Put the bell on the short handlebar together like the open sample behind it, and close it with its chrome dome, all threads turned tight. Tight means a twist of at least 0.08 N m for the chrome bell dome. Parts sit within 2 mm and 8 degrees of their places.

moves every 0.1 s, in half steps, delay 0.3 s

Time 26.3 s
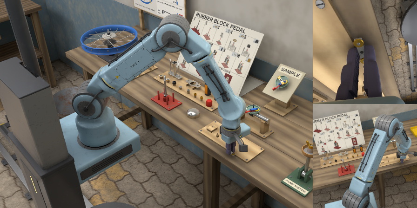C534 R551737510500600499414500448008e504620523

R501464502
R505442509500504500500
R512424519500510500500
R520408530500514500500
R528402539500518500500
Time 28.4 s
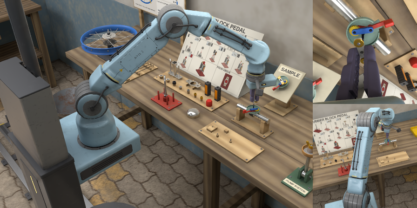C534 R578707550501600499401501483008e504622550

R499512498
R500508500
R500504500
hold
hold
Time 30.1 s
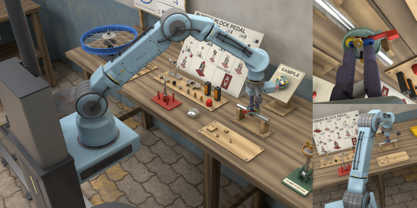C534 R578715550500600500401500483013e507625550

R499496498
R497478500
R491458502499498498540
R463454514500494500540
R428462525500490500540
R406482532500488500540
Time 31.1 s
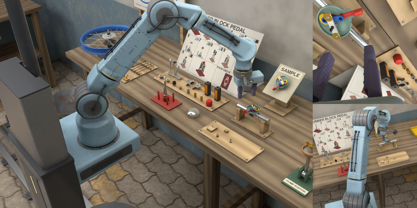C534 R562706555501600500403501476058e492609551

R396512535501486502500
R393514534500484500500
R400520534500484500500
R415546530501486502500
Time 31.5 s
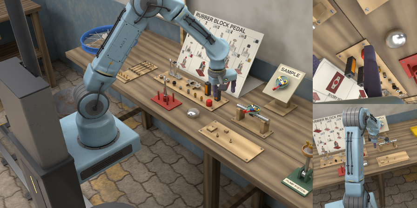C534 R539709564500600500407500464067e479600554

R434570523501486502500
R463584511498490501500
R487584503500494500500
R497564500
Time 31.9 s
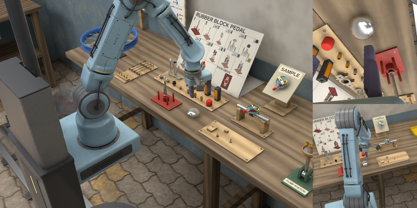C534 R518716571500600500411500454067e475599558

R500536500
R500514500500500500500
hold
hold
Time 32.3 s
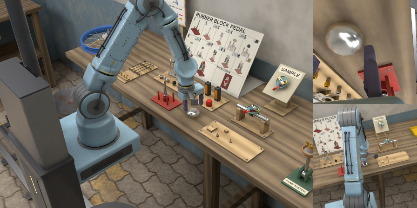C534 R515732572500600500413500450067e485606561

hold
R501514502
R503524500
R504522502
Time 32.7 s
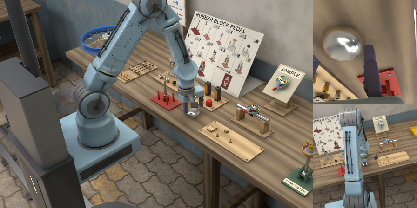C534 R515733572500600500413500450067e485607561

R503514500
R503506500
hold
hold
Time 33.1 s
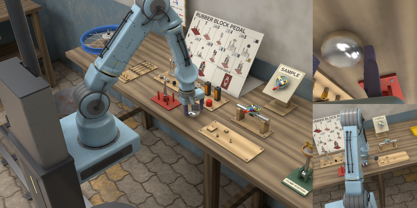C534 R516737572500600500413500450067e489610563

R500500500500500500485
hold
hold
hold
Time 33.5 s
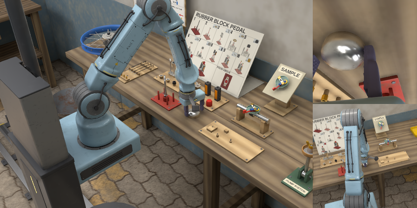C534 R516737572500600500413500450066e489610563

hold
R500500500500500500494
hold
hold
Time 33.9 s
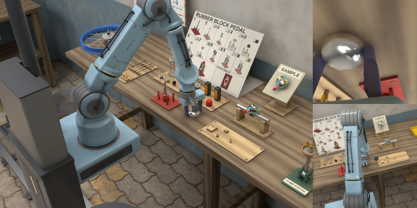C534 R516737572500600500413500450056e489610563

R500484500
R502464499
R512442493500496500500e459466486
R527424486500492500500e455460477
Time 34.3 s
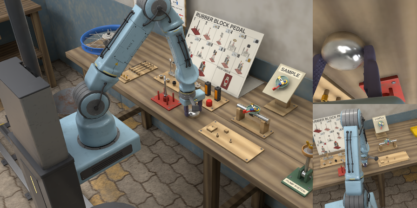C534 R516736572500600500413500450056e488609562

R542410483500486500500e456460463
R552408475500482500500
R565416470500480500500
R579426465500480500500
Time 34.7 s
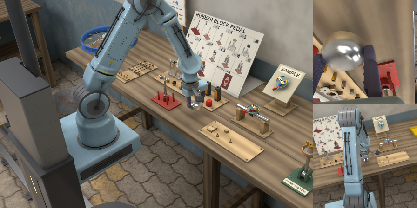C534 R522720569500600500417500445056e479601557

R591450461498480501500
R597474456500482500500
R606488451500482500500
R606494451500482500500
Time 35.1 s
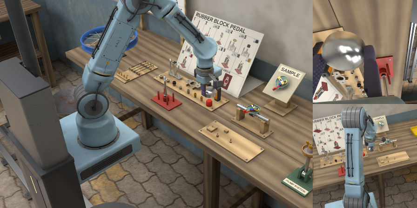C534 R538704562500600500426500433056e479599549

R606498454500482500500
R601502455500482497500
R586514461500488497500
R559526475500494500500
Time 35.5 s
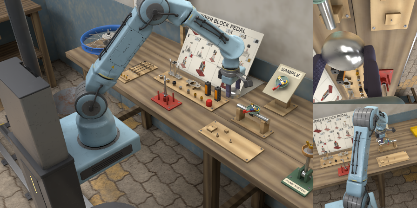C534 R561702551499600500436499423056e493608543

R533526487
R512520496
R500510500e502502509
hold
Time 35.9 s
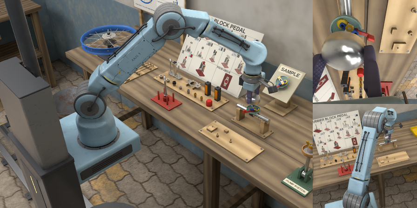C534 R575707544499600500441499419056e503618539

hold
hold
R503510498500486500500
R505520496500474500500e511514479
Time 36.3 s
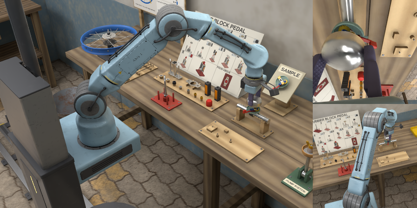C534 R575708545500600500441500419056e503619540

R505522496501480502500e512514476
R503516498503492500500e508510484
R501512502e505506494
R500512500e503504498
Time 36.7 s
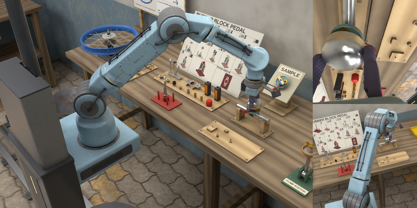C534 R576711544500600499451499413056e505620538

Re502502499
hold
hold
hold
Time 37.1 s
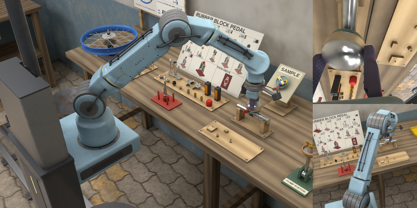C534 R576714544500600501452500412056e506622536

R494500502499526498500
R486500505499556498500
R484500512498584501500
R483500518500600503500
R487500523500610503500
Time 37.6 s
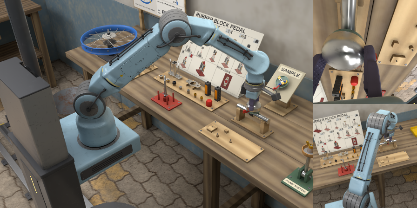C534 R576714544500600500446500416056e506622537

R491500525500608503500
R500502526498610501500
R505502526500612503500
R511502524500616503500
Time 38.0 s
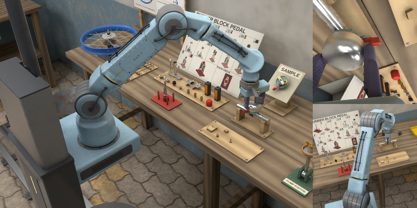C534 R573714549500600500401500483056e503620548

R517502522500616503500e504526558
R521502517500616500500e508532557
R527502512500616500500
R529502505500616500500
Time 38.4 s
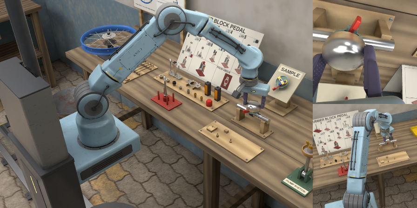C534 R574714555500600500423500563055e503623560

R530502500500614500500
R530502492498616501500
R529502485498616501500
R524502479497614500500
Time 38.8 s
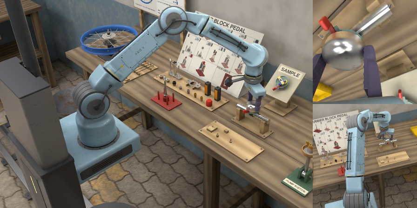C534 R579714557500600500500500600055e506631569

R520502474497614500500e514542522
R517502469497616500500e515542519
R512502466497616500500e514538515
R503502465498614501500e508534514
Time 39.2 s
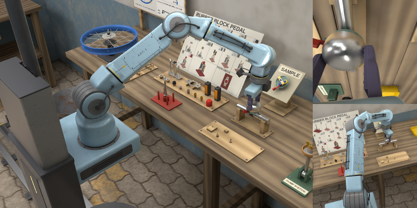C534 R584714555500600501577500564055e509640574

R498502464498616501500e508536517
R492502466497614502500e503532518
R486502468497614502500e503530520
R479502473498614501500e500530526
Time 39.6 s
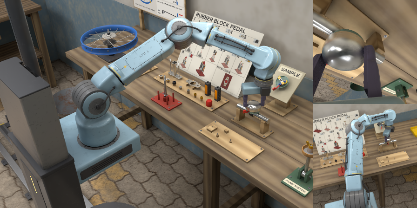C534 R586714550500600501598500480055e511648578

R476502475498612501500e496534528
R472502484498612501500
R470502488498616501500
R471502495500616503500
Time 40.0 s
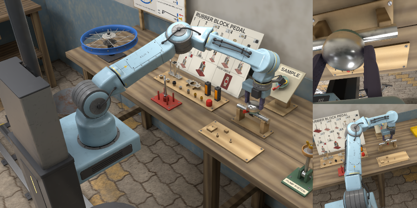C534 R583714545500600501547500412056e511654583

R473502501498612504500
R477502503497600502500
R482502503497578500514e494542525
R490502500498546501500
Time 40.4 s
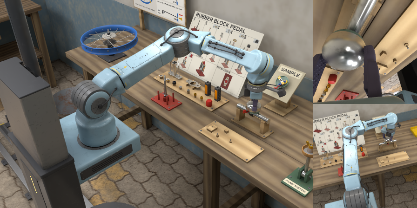C534 R578714544500600501474501404056e509660589

hold
hold
hold
R500502500500500500500
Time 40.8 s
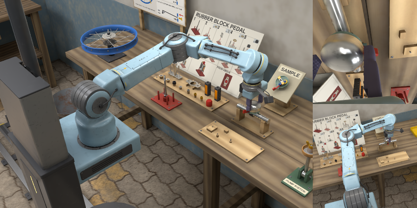C534 R574714545500600500424500435070e508668593

hold
hold
R501498494500472500500
R503498488500442500500
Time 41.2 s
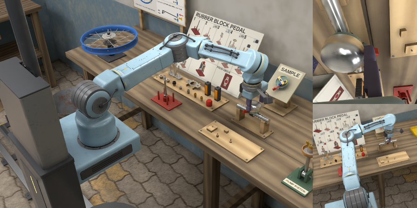C534 R574714545500600500424500435070e508668593

R513498485500414500500
R526500488500396500500
R534500492500386500500e512462460
R534498499500384500500e512466460
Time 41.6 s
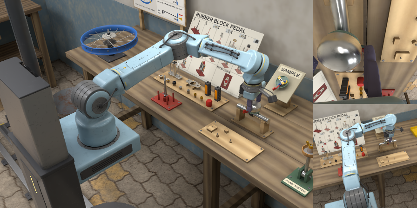C534 R575714543500600500455500411070e509662591

R535500509502386499500e509468463
R531498514502384499500e509470465
R526500520500384500500
R521500527500386500500
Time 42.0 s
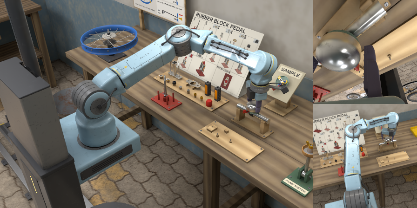C534 R583714543500600500540500408070e511654582

R516500531500384500500
R510500533500386500500
R501500534500386500500e493474490
R493498533500386500500e488470494
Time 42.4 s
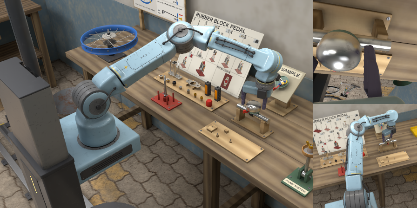C534 R587714548500600500596500473070e512648576

R486500531500386500500e485466494
R480500526500384500500e483462491
R474500522500384500500e480458487
R469498516500386500500e479454483
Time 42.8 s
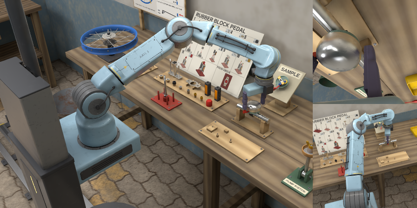C534 R587714555500600500589500547070e511643574

R466498508500386500500e482452476
R464500502500384500500e482454471
R465500494500384500500e484458467
R469500489500386500500
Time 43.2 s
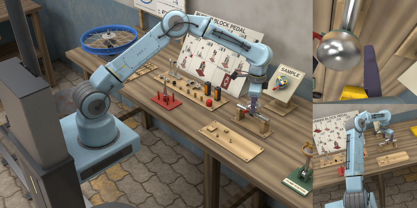C534 R581714559500600500520500598070e507634572

R473498481500386500500
R476498473500384500500
R484500469500386500500
R490500467500384500500
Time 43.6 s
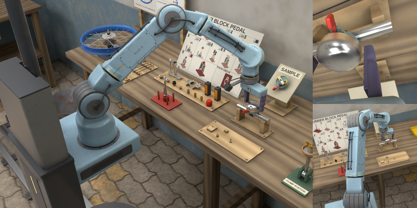C534 R573714556500600500428500570070e502623561

R497500467500386500500
R504500466502392499500
R511500469502390499500e509502450
R516500472500390500500
